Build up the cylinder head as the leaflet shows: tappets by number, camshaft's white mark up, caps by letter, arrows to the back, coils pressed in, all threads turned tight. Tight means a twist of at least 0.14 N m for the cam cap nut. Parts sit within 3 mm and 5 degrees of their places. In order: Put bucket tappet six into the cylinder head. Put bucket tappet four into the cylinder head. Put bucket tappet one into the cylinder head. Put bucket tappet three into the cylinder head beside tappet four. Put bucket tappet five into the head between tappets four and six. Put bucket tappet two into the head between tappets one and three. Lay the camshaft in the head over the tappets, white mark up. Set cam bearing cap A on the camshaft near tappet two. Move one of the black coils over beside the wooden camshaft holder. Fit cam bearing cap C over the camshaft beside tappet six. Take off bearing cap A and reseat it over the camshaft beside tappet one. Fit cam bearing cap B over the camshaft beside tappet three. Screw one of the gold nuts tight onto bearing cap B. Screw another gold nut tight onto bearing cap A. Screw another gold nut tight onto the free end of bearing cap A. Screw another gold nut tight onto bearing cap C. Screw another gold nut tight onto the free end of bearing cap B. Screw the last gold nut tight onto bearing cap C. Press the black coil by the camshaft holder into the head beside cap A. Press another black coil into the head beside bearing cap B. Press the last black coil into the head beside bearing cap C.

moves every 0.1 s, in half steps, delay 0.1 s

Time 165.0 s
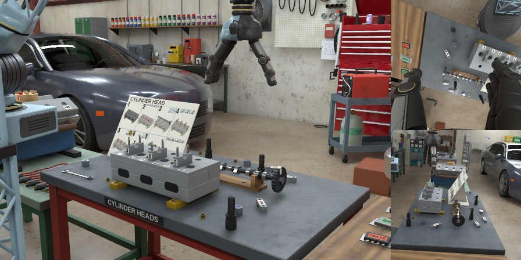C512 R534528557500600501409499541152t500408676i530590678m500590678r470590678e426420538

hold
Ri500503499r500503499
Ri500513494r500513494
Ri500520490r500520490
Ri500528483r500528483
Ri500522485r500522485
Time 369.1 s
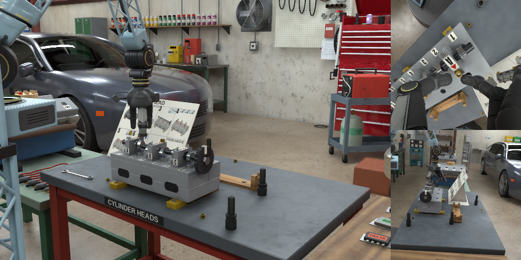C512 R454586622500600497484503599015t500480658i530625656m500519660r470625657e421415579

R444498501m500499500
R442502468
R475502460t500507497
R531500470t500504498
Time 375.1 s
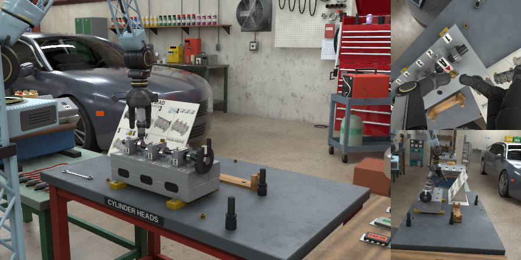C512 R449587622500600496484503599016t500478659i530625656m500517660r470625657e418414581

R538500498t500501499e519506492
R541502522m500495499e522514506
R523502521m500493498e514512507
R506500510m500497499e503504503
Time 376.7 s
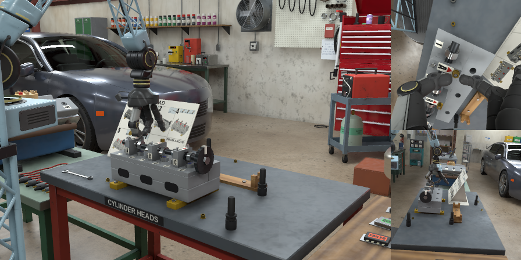C512 R452587621498600492533508594013t500480657i530625656m500517660r470625657e417415587

hold
hold
Rt500500501
hold
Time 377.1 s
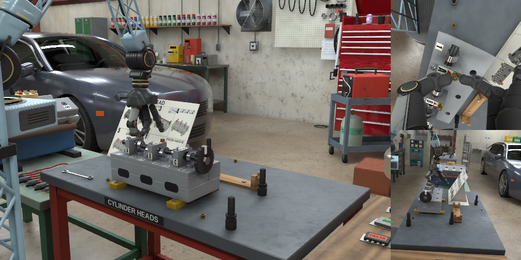C512 R451587622497600491533509594014t500480657i530625656m500517660r470625657e416415588

Rm500498500
R500502500m500495500
R499504498m500495500
R499504498501510502500m500495500
R499502498499520503500t500505498i500499501m500494497r500499501
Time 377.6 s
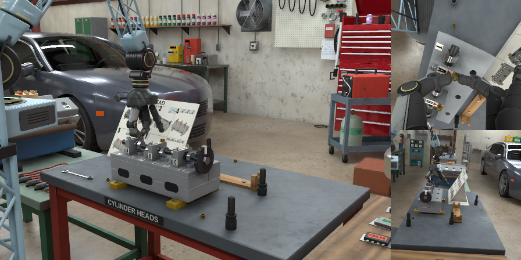C512 R451587622497600491533509594010t500480658i530625656m500514660r470625657e417415588

R501502497498526501500t500514491i500493506m500480487r500496504
R499504498500528500500t500522485m500468475r500493506
R499502498500518500500t500524483i500493506m500465471r500491507
Rt500523485i500492506m500464471r500491507
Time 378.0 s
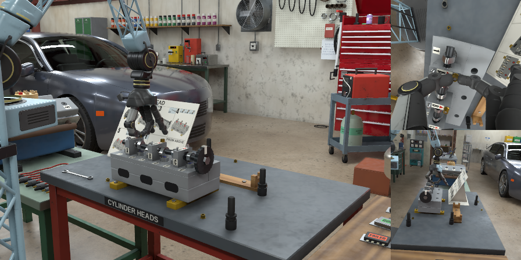C512 R451587622495600492550510586007t500483656i530619661m500513659r470619662e417415589

Ri500492506r500494505
Ri500492506r500497502
R502502499500504500500i500492505m500463470
R502502499500516500500i500492505r500499501
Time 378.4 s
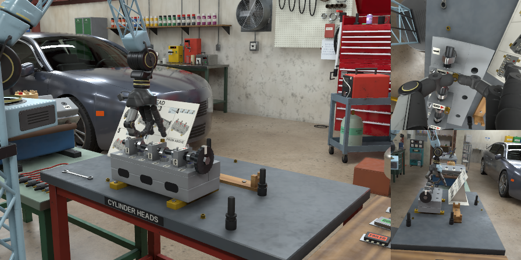C512 R451587622495600492551509586007t500483657i530611668m500513660r470609670e417415589

R502502499498528501500i500492504r500497502
R502502499498532501500t500522485i500492504
R502502499500534500500
R502504499500536500500i500493503
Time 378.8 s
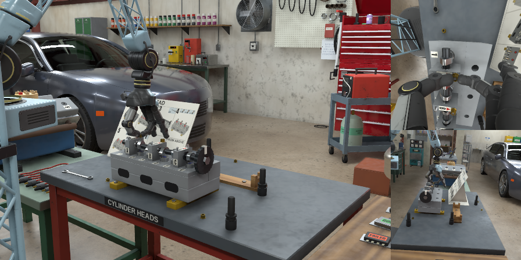C512 R451587622494600493563510577007t500483657i530602673m500513660r470607671e416415589

R502504499498536501500
R502502499498534501500
R502504499498534501500
R502504499500536500500
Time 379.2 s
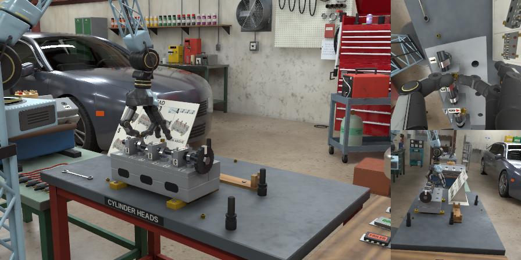C512 R451587622492600495582509556007t500483657i530595676m500513660r470606671e415415590

R500504500500536500500
R500504500498536501500
R500504500498534501500m500463468
R501504502498522501500
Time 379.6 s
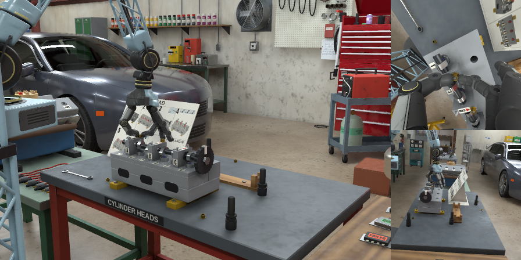C512 R451587621491600497593509534007t500483657i530595676m500514660r470606671e415415591

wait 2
Rt500518489m500470478
Rt500506497m500488494
Rt500499500m500499500
Rm500501500
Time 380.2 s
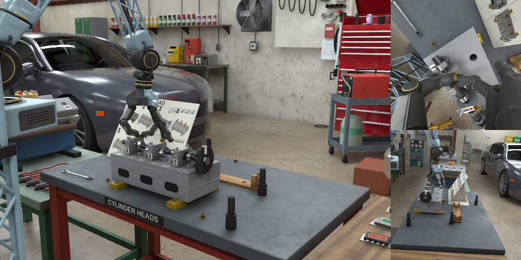C512 R451587621491600497595509528008t500482657i530595676m500513660r470606671e414415591

Rt500499500
Rt500499500m500502500
Rt500497500m500504500
Rt500495500i500510495m500508500r500506496
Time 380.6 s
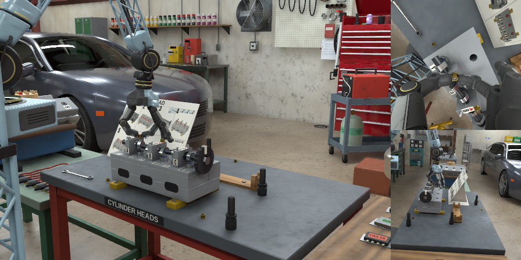C512 R451587621491600497596510528011t500480657i530595676m500514660r470606671e414415591

Ri500516491m500508501r500510493
Ri500517490m500507501
Rt500500501i500515490m500505502r500507494
R500498500t500502500i500512492m500500501r500506495
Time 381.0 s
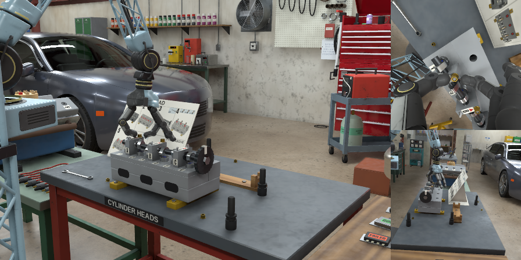C512 R451588621491600497596510528023t500476657i530611667m500522660r470615665e414415592

R498496501i500509493m500498500r500507494
R498496501i500507494r500508494
R500498500i500505496
Rt500500501m500499500
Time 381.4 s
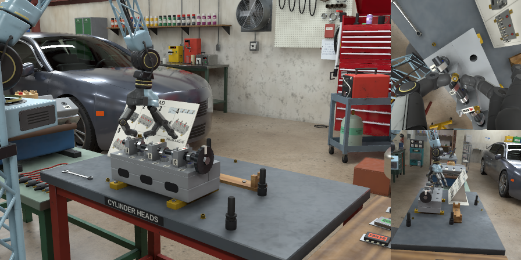C512 R451587622491600497596510528020t500478657i530622659m500521660r470623658e414415592

hold
Rr500501499
hold
R501494502t500498500m500502500
R502472506r500502498e488486481
R506444510502502499500e471474471
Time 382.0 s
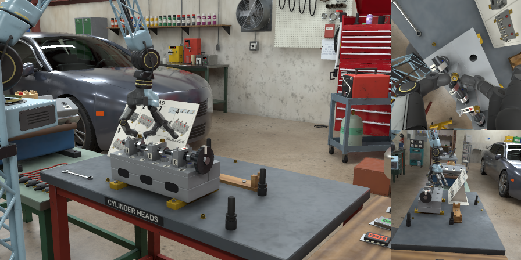C512 R451587622491600497596510528020t500477658i530625657m500521660r470623658e414415591

R517420526502504499500e457470474
R528408547500506500500e455474484
R537410565497508499500e465484495
R543418573499508498500e481494506
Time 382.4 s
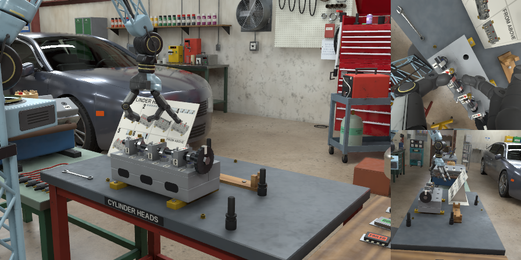C512 R455571628492600498596509525023t500475658i530625657m500522660r470623659e405409586

R552438585499510498500
R556458596499512498500
R561478603501512497500
R562490604501512497500
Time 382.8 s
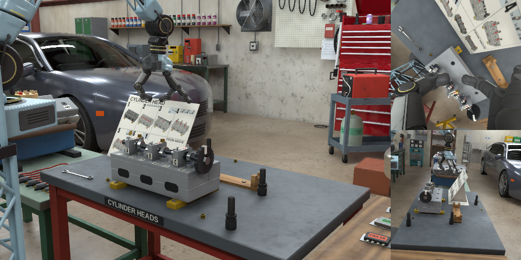C512 R465557645493600498598507518024t500475658i530625657m500522660r470623659e405410591

R562498604501512497500
R561502607500512496500
R560502605502512495500
R561500603502512495500
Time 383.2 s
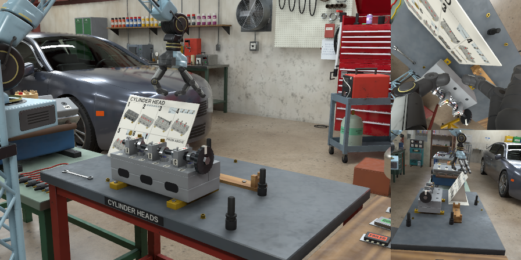C512 R479556668494600498599506509024t500475658i530625657m500522660r470623659e412420604

R561506603502512495500
R561516603502512495500
R556538596503512497500
R552560587503512497500
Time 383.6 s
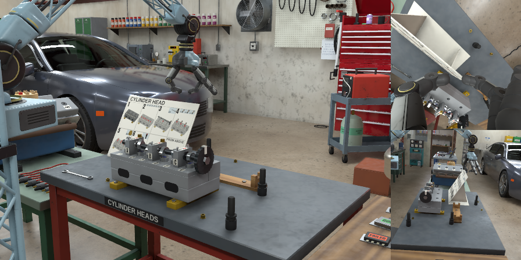C512 R490556688496600499600504501024t500475658i530625657m500522660r470623659e420435619

R544584571503508497500
R531602556503506497500
R522612539503506497500e533584538
R520618529e530582531
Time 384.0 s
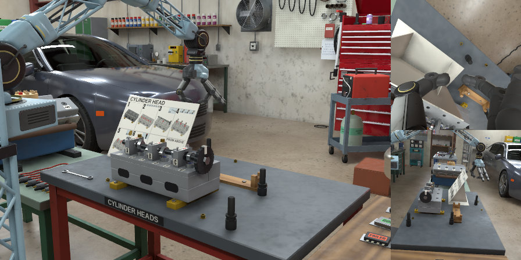C512 R501573706498600499600502493024t500475658i530625657m500522660r470623659e428455632

R519620525501502497500e525586531
R515618526501504497500e523590530
R514616524
R515608522503502497500
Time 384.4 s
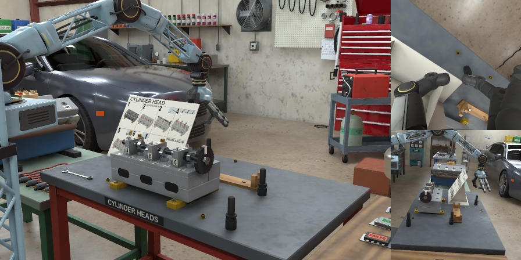C512 R505598713499600499600501490024t500475658i530625657m500522660r470623659e434475639

R513588516503502497500
R507564512
R504538505502502499500
R503520501
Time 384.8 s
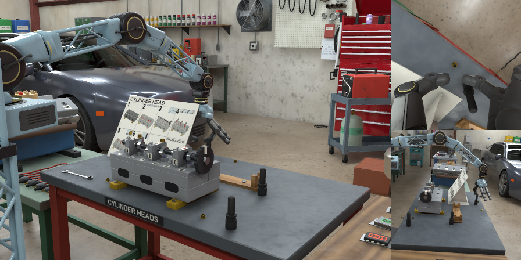C512 R507617717500600500599500489024t500475658i530625657m500522660r470623659e437492643

R500512500
R500506500
R500504500
hold
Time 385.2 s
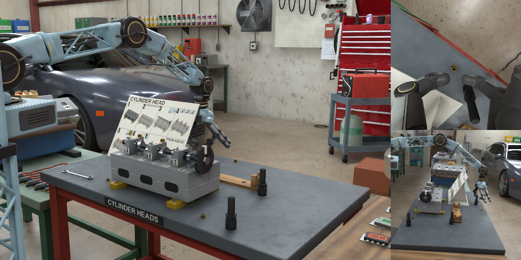C512 R508621717500600500599500488024t500475658i530625657m500522660r470623659e438495643

hold
R500500500
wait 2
R497522503500496500500
R494544507500492500500
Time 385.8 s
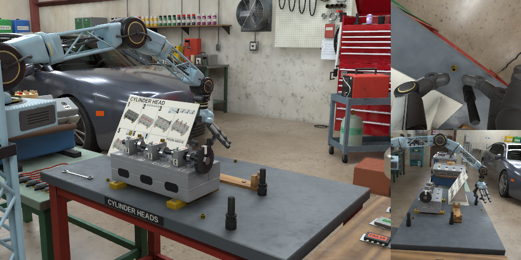C512 R508621717500600500599500488024t500475658i530625657m500522660r470623659e438495643

R493548505500492500500
R497532503
R498520501
R500514500
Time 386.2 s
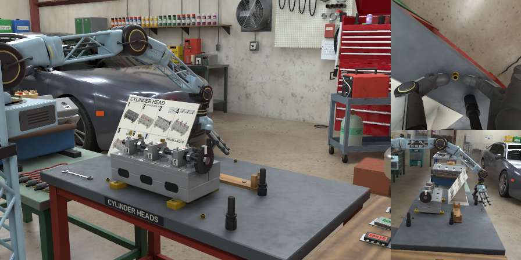C512 R507630718500600500600500493024t500475658i530625657m500522660r470623659e438502644

R500506500
hold
hold
Rt500503500m500498500r500502498
Rt500506500m500495500
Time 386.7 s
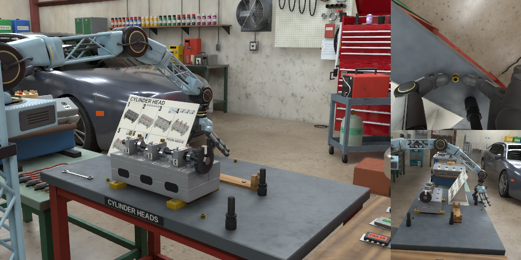C512 R507631718500600500600500493023t500476658i530625657m500522660r470623659e438503645

hold
Rm500495500
Rt500503500m500495500
Rt500503500m500495500
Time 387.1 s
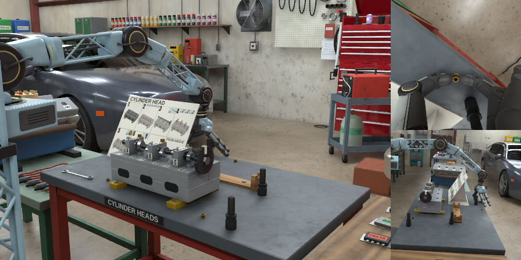C512 R507631718500600500600500493013t500481658i530625657m500517660r470622659e438503645

Rt500503500m500495500
Rt500500499i500499501m500498499r500502498
Rt500500498i500495504m500497497r500498501
R500496500i500493506r500496503
R500488500t500503499i500493506m500495498r500496503
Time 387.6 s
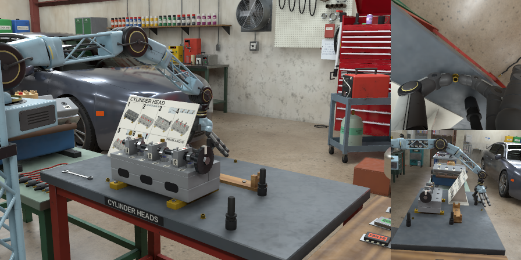C512 R507631718500600500600500493010t500481658i530622660m500514660r470619662e438503645

R500482500i500492506m500496499r500497502
R500478500
R496460495
R494438490500502500500i500495503r500503498
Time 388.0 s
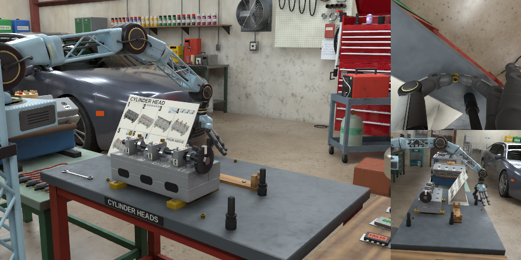C512 R507627718500600500600500493009t500482658i530613666m500514660r470610669e438500644

R489412483500506500500i500495503
R486396476498510501500i500494503
R482386473498510501500
R482382471498510501500
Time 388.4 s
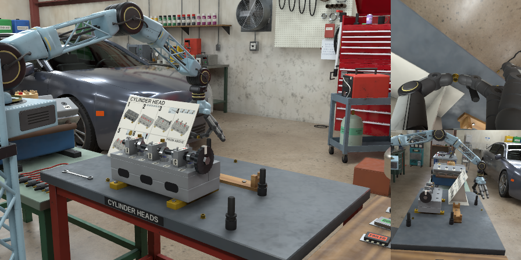C512 R504608714500600500599500488009t500482658i530607670m500514660r470613667e435482642

R484382472498510501500
R484384472498510501500
R481386469499510503500
R477386464499512503500
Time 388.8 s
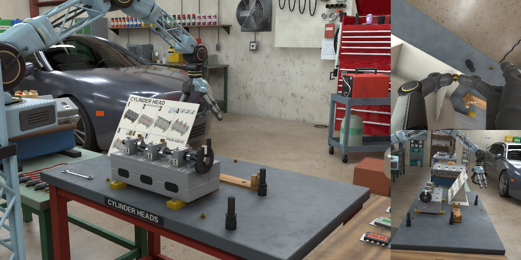C512 R501583708501600501598500480009t500482658i530606670m500514660r470613666e429461636

R471396449498518501500
R463410435498524501500e457408448
R452434418498528501500
R445456406499532503500
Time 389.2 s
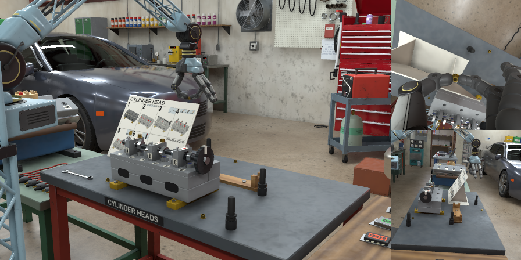C512 R494562696501600501594500466009t500482658i530606670m500514660r470614666e420441626

R441478401499536503500
R439490397498538501500
R438498396498538501500
R438500396498538501500
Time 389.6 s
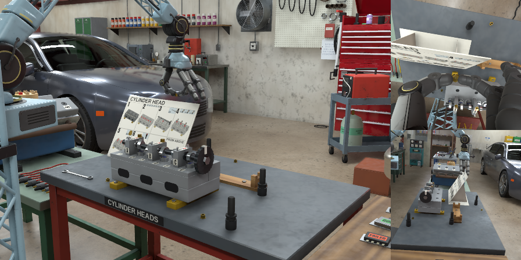C512 R481557674501600501581500442009t500482658i530606670m500514660r470614666e408423614

R439502397499536503500
R437502398499536503500
R438502396496538502500
R438502396498538501500
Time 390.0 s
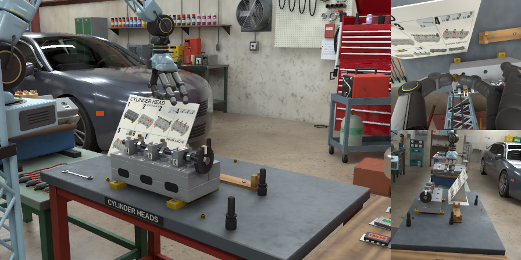C512 R467557652500600501562501422009t500482658i530606670m500514660r470614666e397412603

R440510399498536501500
R442520398499536503500
R444538404499534503500
R447554411498532501500
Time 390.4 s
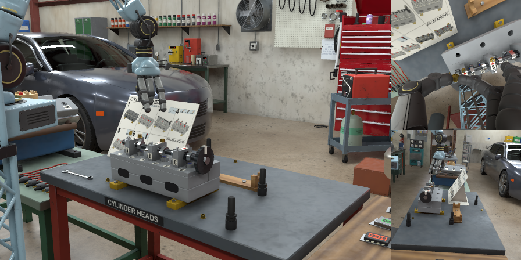C512 R454561630500600501538501408009t500482658i530606670m500514660r470614666e388405592

R454570424498528501500
R462576438498524501500
R472566451498516501500
R479546465498512501500
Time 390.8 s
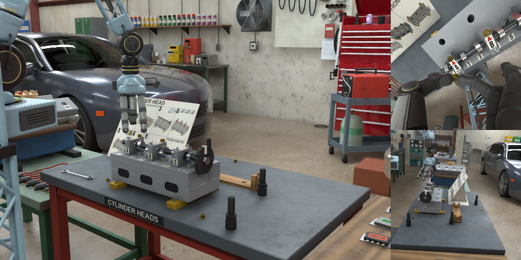C512 R445575614500600501519501402009t500482658i530606670m500514660r470614666e390405591

R489528483
R498518494
R500512500
R500508500
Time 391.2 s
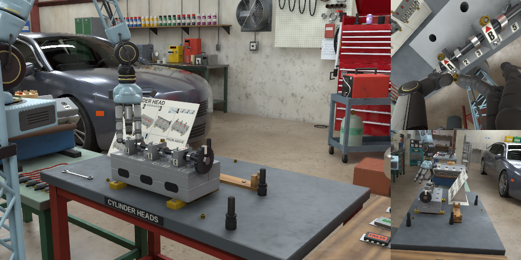C512 R443581611500600500515500401009t500482658i530606670m500514660r470614666e394407594

R500504500
R500502500
hold
hold
R501510502e513504499
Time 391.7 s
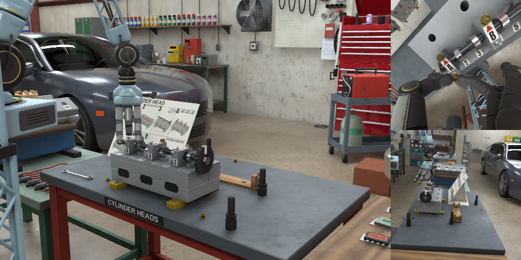C512 R443582611500600500515500401009t500482658i530606670m500514660r470614666e395408595

R501520502e521508504
R500518500
R498512501
R500508500
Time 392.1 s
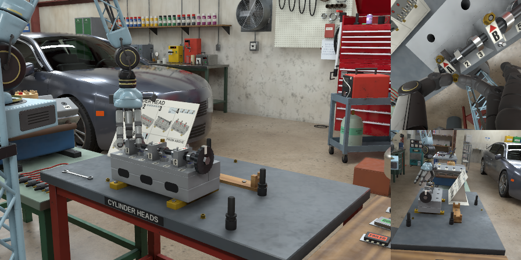C512 R443585611500600500515500401009t500482658i530606670m500514660r470614666e399410596

R502508499
R500506500
hold
hold
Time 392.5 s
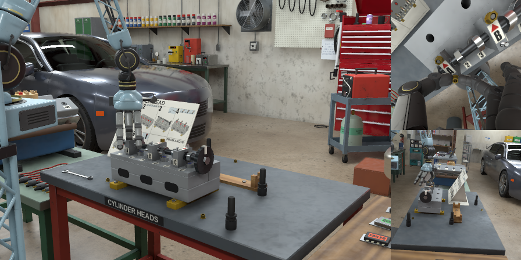C512 R443587611500600500515500401009t500482658i530606670m500514660r470614666e400410596

R522498495504500500500t500501500m500498500
R537494496507500501500t500501500m500499500
R509494511t500500499m500501500
R465498531t500498499i500502499m500504500r500501499
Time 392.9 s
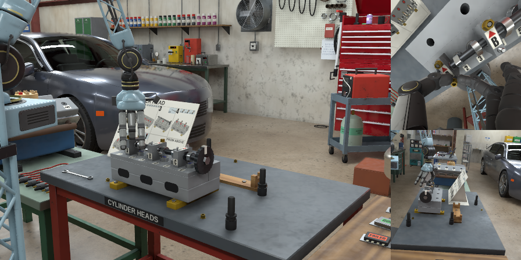C512 R446586611499600502515502401007t500482658i530606670m500513659r470614666e403411594

R444500512t500498500i500510494m500504500r500506495
R451500475i500511493
R492500460502500499500i500509494m500493497r500506495
R535500469i500507495r500505496
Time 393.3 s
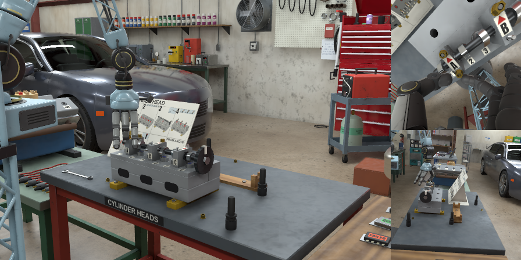C512 R438586611499600503515503401015t500481658i530613666m500519660r470614666e399409593

R555500502i500507495m500499500r500509492
R553500530m500500501
R511502537t500507497m500501500r500505496
R463500532i500501499r500505496
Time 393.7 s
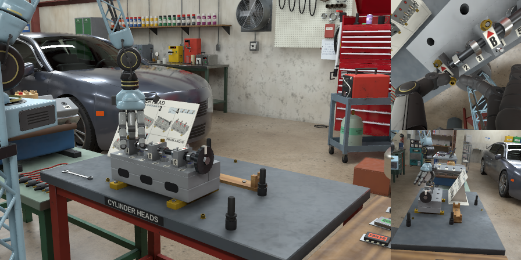C512 R446586611500600504516504401016t500478659i530622659m500517660r470619662e403410593

R446498500t500501500i500501499r500505496
R452500468i500502498
R492500460m500492497
R535500469i500503497m500497500
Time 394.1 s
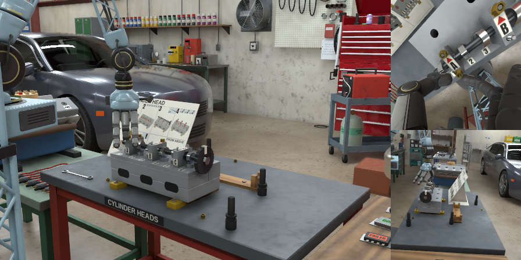C512 R438586611500600504516504401016t500480658i530622659m500520660r470623658e399409593

R553500502i500503497m500499500r500501499
R553500530
R512502536t500507497i500504496e502508521
R463500532
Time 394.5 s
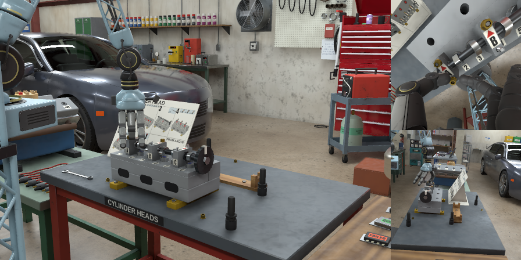C512 R446586611500600504516504401016t500478659i530622660m500517660r470624657e403410593

R444498501t500501499
R450500468
R492502460m500492497
R537500468m500497499
